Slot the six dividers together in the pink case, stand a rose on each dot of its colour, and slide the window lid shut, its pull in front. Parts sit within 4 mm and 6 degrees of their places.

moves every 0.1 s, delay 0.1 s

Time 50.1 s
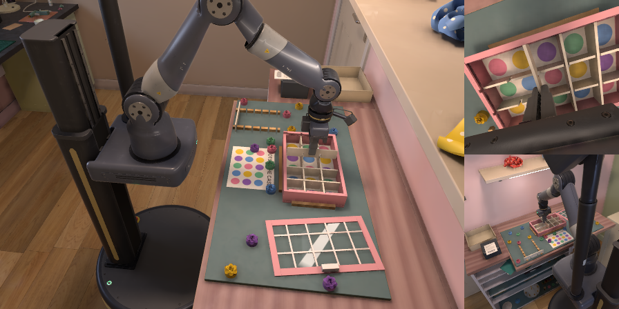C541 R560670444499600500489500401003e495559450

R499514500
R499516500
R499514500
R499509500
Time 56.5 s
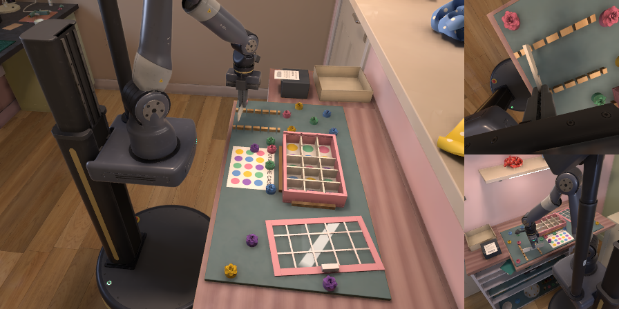C541 R513663498499600500594501466003e463543470

R542498463499532500500
R542500463499532500500
R542501464500533499500
R541501464500533499500
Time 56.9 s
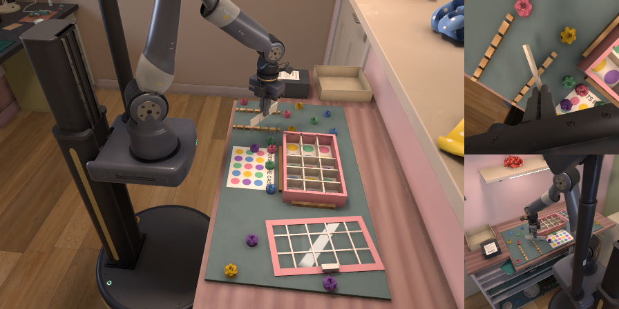C541 R531663483499600500567501426003e472546466

R542500463499532499500
R543500463499533500500
R541500464500532500500
R539500466500531499500
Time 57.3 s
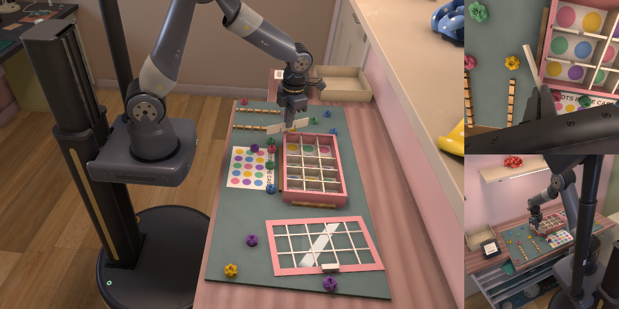C541 R549663467498600500524500403003e484552461

R536501468499528499500
R527503476499521499500
R517504485500514500500
R507502493500507500500
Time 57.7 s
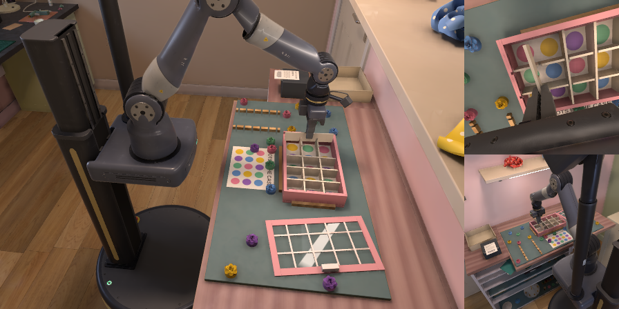C541 R561664457499600500491500400003e493557456

hold
hold
hold
hold
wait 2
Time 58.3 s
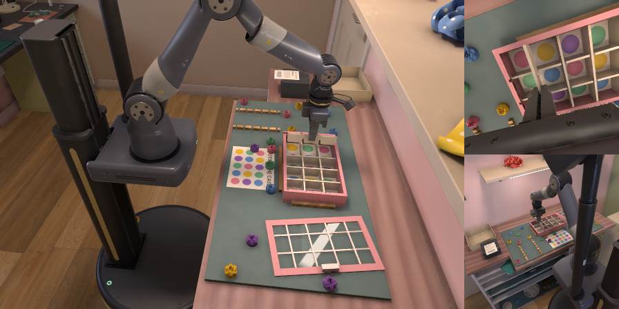C541 R562664456499600500489499401003e493558456

hold
R498499500
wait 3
R500505499
R499510499
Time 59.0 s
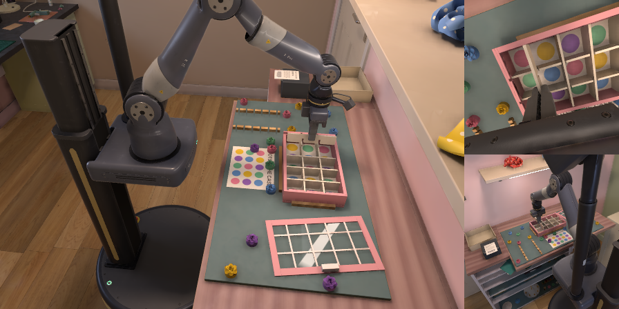C541 R562665456499600500489499401003e494558456

R499513500
R499514500501500499500
R499514500
R499514499
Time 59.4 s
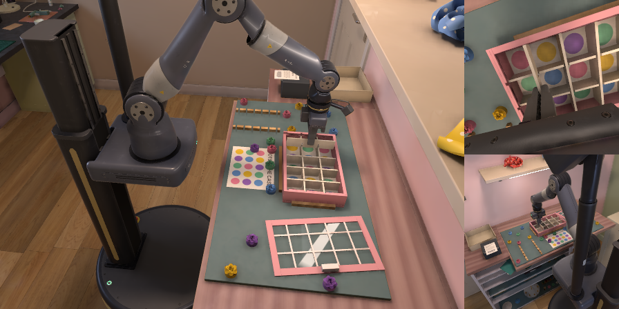C541 R562670456499600500489500401003e496560456

R499515499
R499514499
R499509499
hold
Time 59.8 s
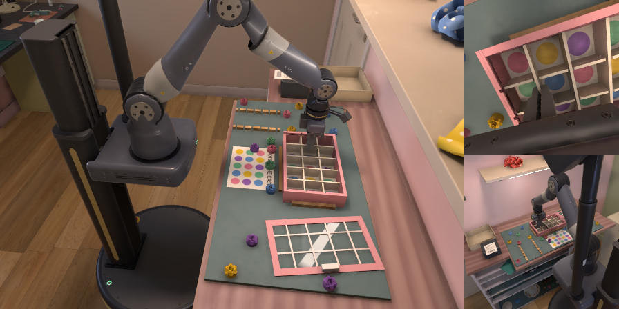C541 R562676456499600501489500401003e498562456

hold
R499502500500500500535
hold
R499501500
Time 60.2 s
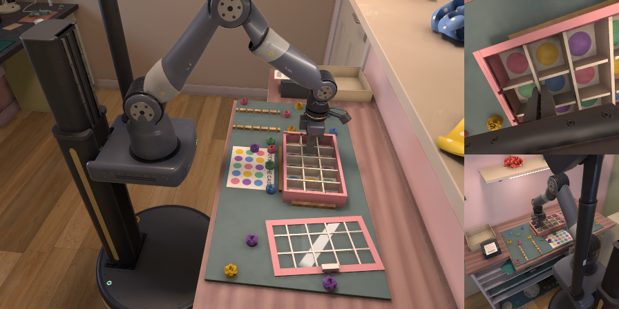C541 R562676456499600501489501401011e499562456

hold
hold
hold
R499494499
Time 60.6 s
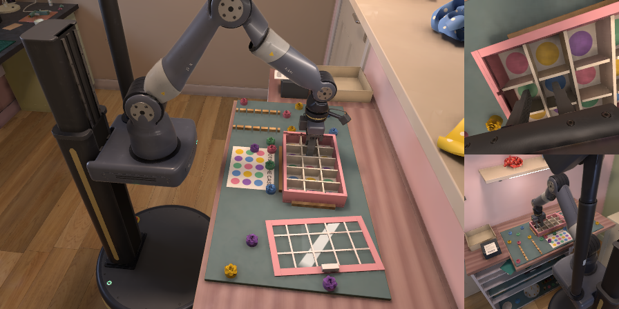C541 R562677456499600501489500401038e499562456

R499486499
R498480502500498500500
R497478508500494500500
R493482520499486500500
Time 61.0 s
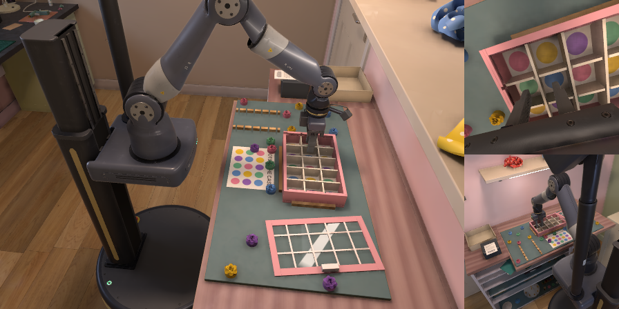C541 R561670457499600501492500400038e495559457

R488489534499475500500
R485495544500468500500
R484498549500464500500
R484501546500467500500
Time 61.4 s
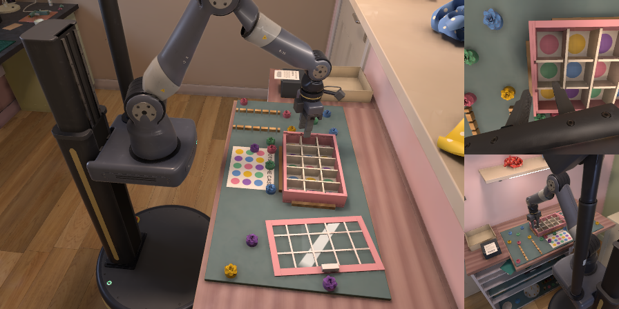C541 R557666472499600499530500405038e490556465

R486504539501471501500
R491508525501481501500
R495512512500491500500
R498511502
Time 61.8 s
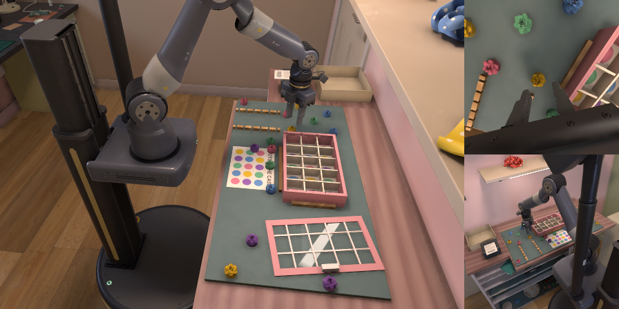C541 R552669487499600499562500422038e490557471

R499505499
R500500499501500500500
hold
hold
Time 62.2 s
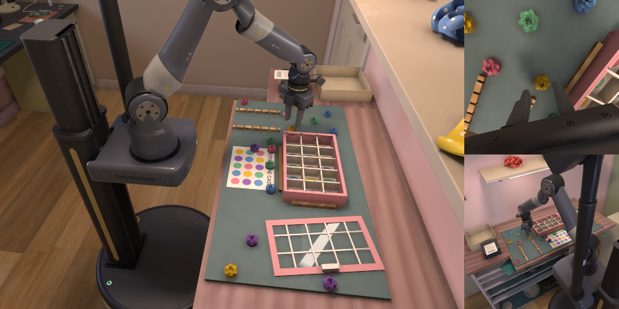C541 R552671487499600500563500422038e491557471

R499507499
R499514499
R499517500
R500515500
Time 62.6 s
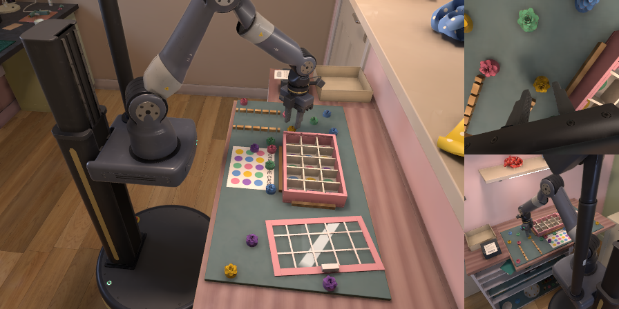C541 R552675487499600500563501422038e494559471

R499509499
hold
hold
hold
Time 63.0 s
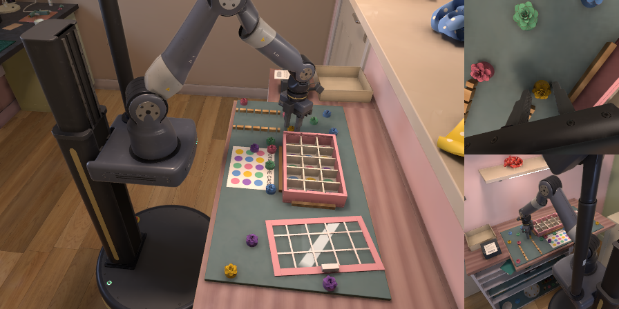C541 R552679487499600500563501422038e495561472

R500499500500500500488
hold
hold
R499499499
R499498499
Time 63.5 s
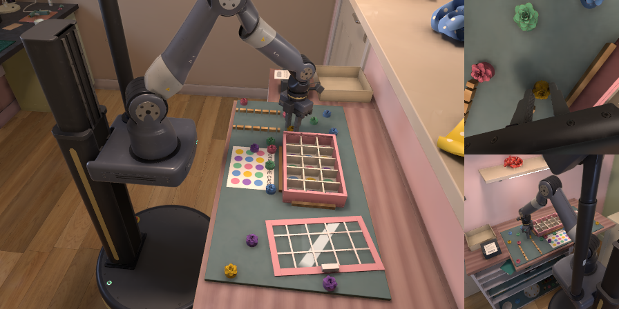C541 R552679487499600500563501422028e495561472

R499490499
R499480499
R499470499
R499467497501500500500
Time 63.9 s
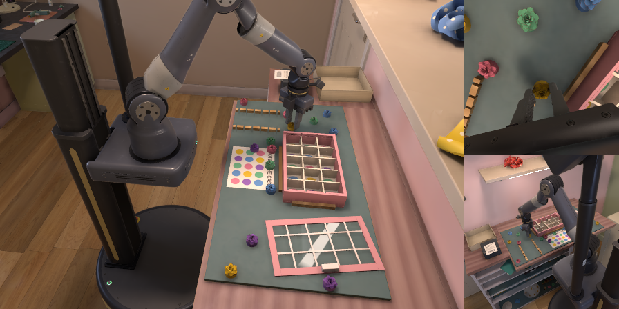C541 R552671487499600500563500422028e491557471

R498474487504500500500
R497483474508500500500
R495493461512500500500
R494498453515500500500
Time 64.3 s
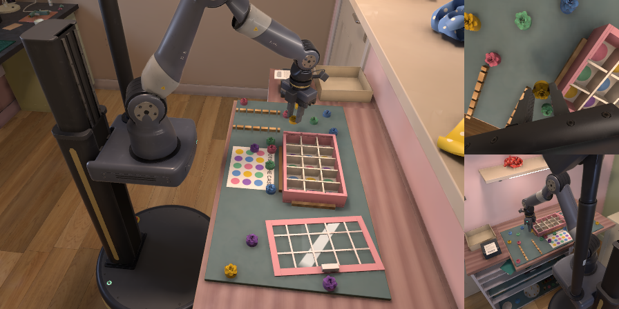C541 R551663478499599511563509423028e486553462

R494504457514500500500
R496509468511500500500
R498514485506500500500
R499516498503500500500
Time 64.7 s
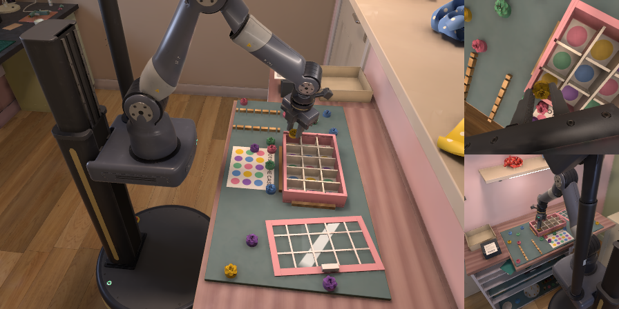C541 R549667464499596527563522425028e488554452

R499510503
hold
hold
hold
R499503499
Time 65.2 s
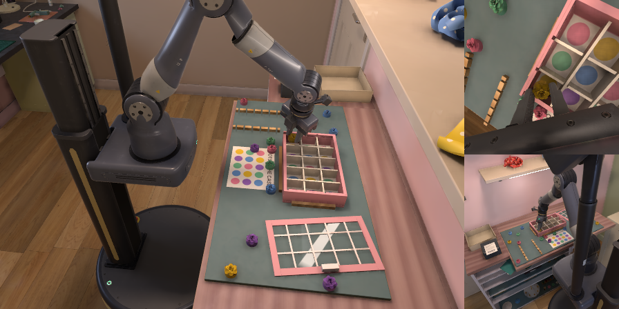C541 R549670465499596528563523425028e489555452

R499505498
R499505498499500500500
R499503499
R501502499497500500500
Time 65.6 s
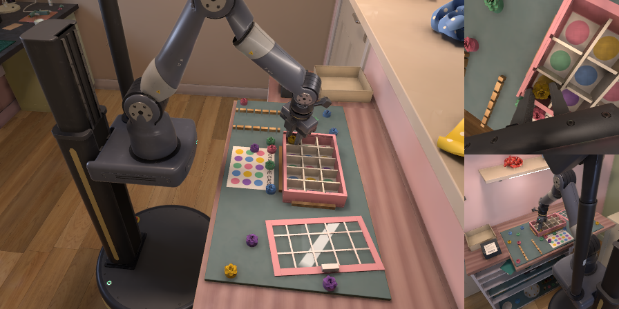C541 R549672464499596527563522425028e490556452

R503501499496500500500
R502502499494500500500
R500503499492500499500
R499505500489500499500
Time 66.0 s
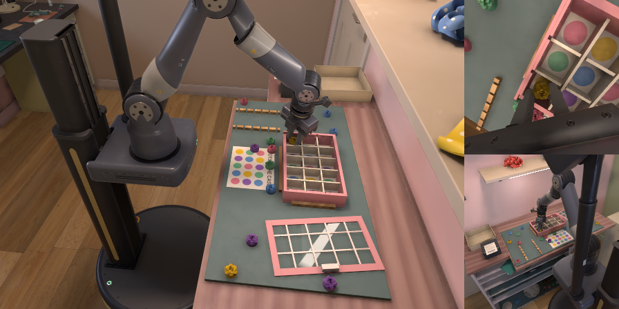C541 R550673464499598518563515424028e491556455

R499506501487500500500
R498507501488500500500
R498506500490500500500
R499504500
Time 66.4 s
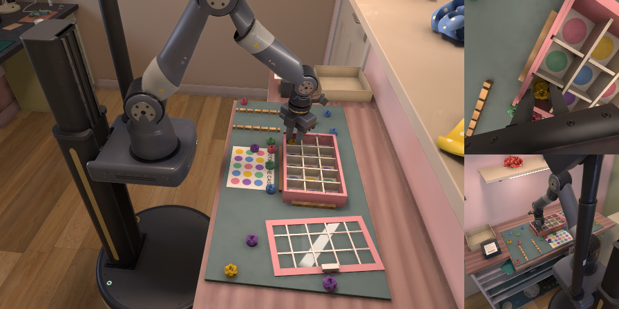C541 R550676464499600501563501422028e491556460

hold
hold
hold
R499499499500500500503
hold
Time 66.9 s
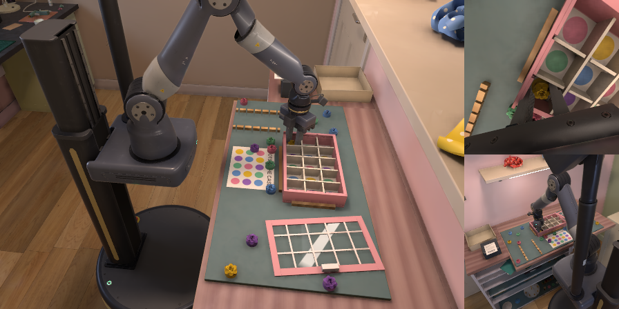C541 R550676464499600500563501422029e492557460

hold
hold
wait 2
R499500500500500500497
hold
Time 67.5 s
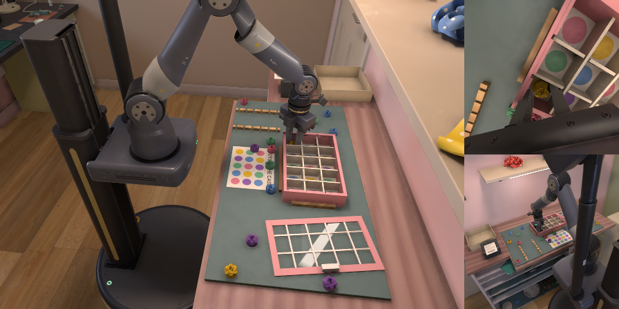C541 R550676464499600500563501422027e492557460

R499496500
R499491499
R500484499
R500479499
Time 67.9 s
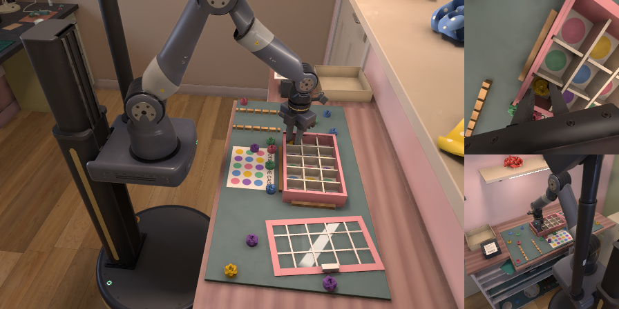C541 R550673464499600500563501422027e490555460

R502477504
R507481512
R514487522
R520494532
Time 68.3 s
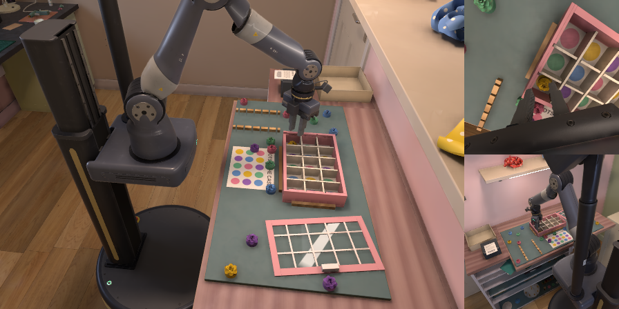C541 R553665469499600500563500422027e488554462

R524498538
R526499540
R526499541
R526500541
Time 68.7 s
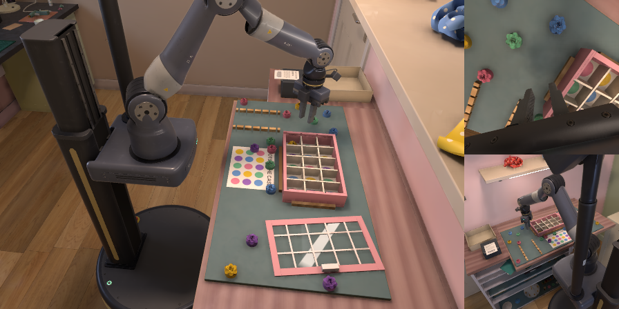C541 R564664486498600499563500422027e496561470

R525504539
R521510533
R515514524
R507515512
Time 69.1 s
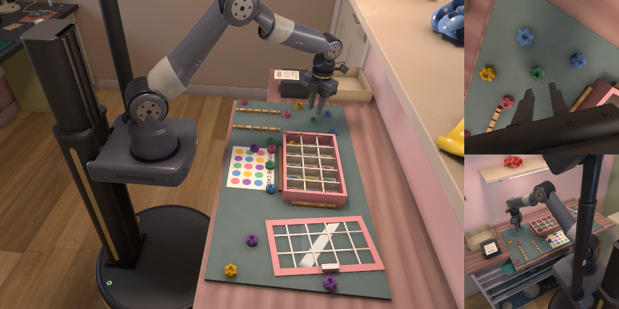C541 R574668501498600499563500422027e504571478

R502511503
hold
R499500499
R499499499
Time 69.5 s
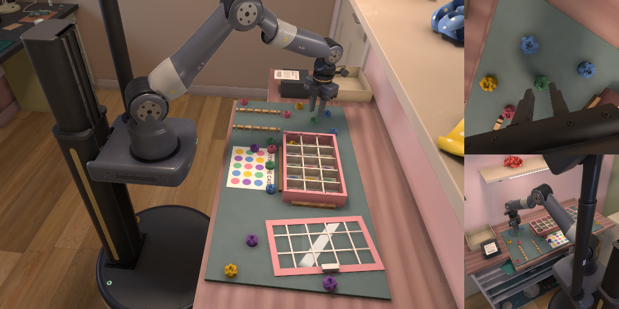C541 R575672502499600500563500422027e505572478

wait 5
R499506498500500499511
R499513498
R499517499
R499515499
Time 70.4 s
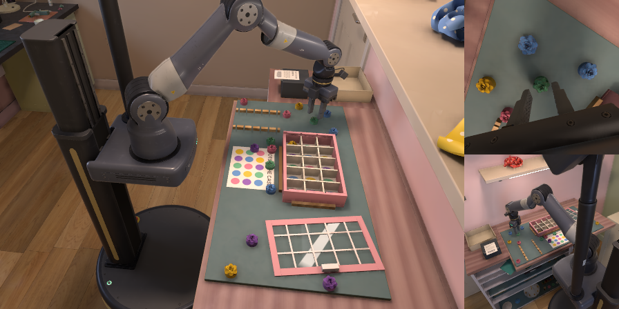C541 R575675502499600499563500422038e506574479

R499509499
hold
hold
hold
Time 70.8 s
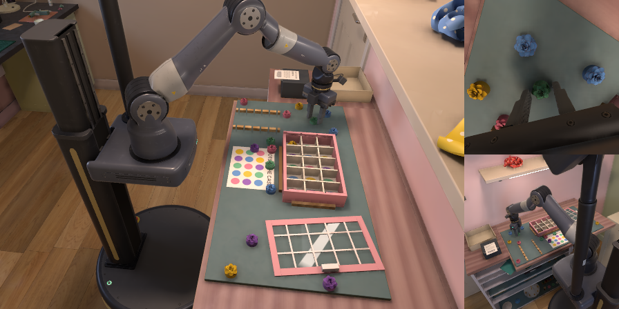C541 R575679502499600499563500422038e507575479

R499499499500500500488
hold
hold
hold
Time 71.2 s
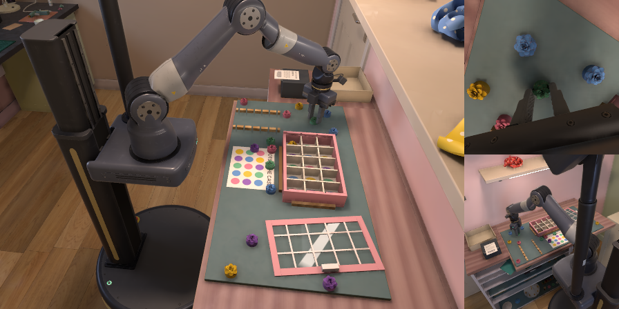C541 R575679501499600499563500422028e507575479

R499494500
R499485500
R498474497501500500500
R496465491502500500500
R493468480504500500500
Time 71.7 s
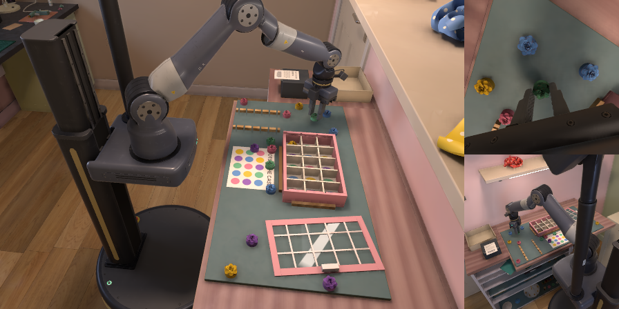C541 R575671501499600500563501422028e504570477

R488479465507500500500
R486489454509501500500
R484494449510501500500
R484498450510500500500
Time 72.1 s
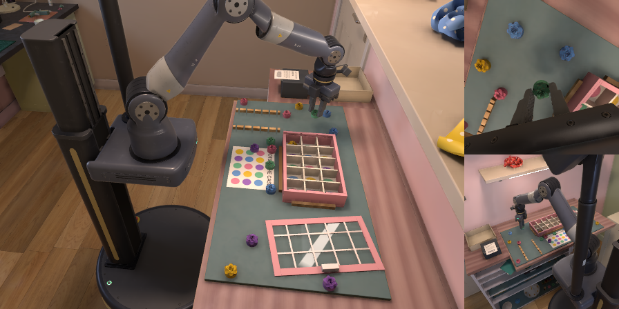C541 R570663485500599511562509422028e497561465

R484500450509500500500
R485503456508500501500
R488507465507500501500
R492512480505500500500
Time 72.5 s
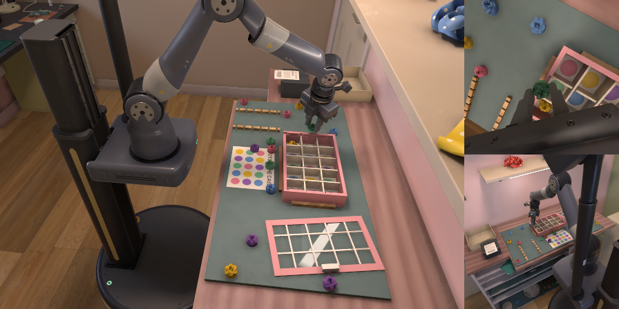C541 R563664466499597525562520424028e495559453

R496515495
R499513503
R500506502
hold
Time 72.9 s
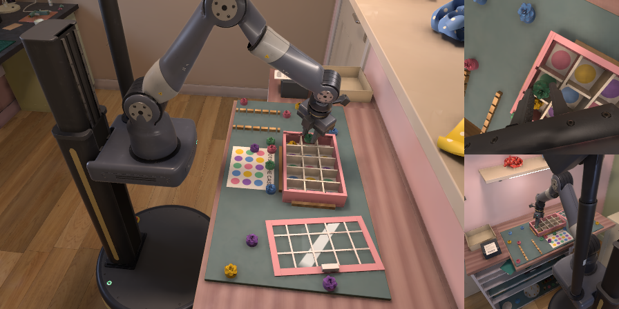C541 R562670464499596528562522425028e497561452

hold
R499499500
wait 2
R499500501
hold
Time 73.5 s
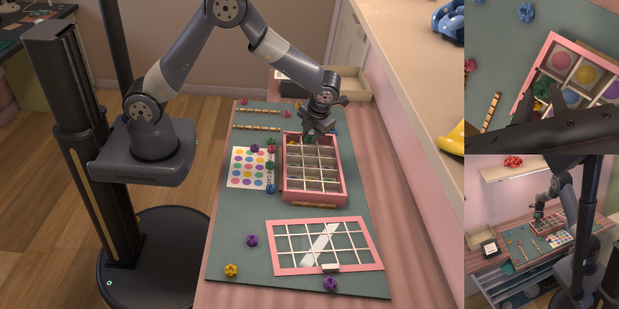C541 R562670463499596528562522425028e497561452

hold
hold
R499502498
R499504497
R499504498
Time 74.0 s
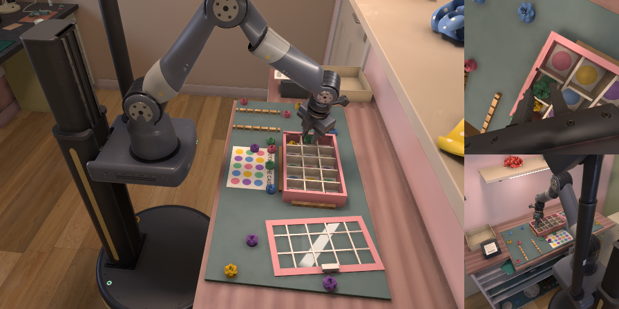C541 R562671463499596528562522425028e497561452

R500503499499499500500
R501502499497499500500
R503502499496500500500
R502502499494500500500
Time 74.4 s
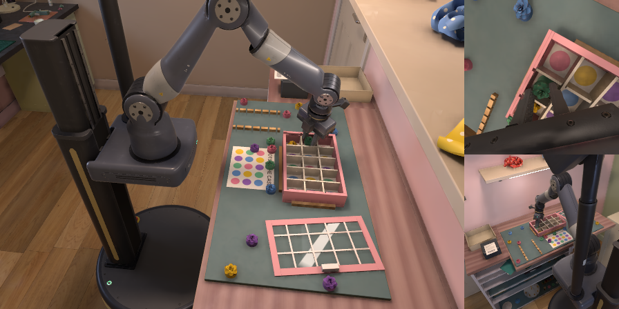C541 R563672463499597525563520425028e498562453

R500503499492500500500
R499506500489500499500
R499508501487500499500
R498507501488500500500
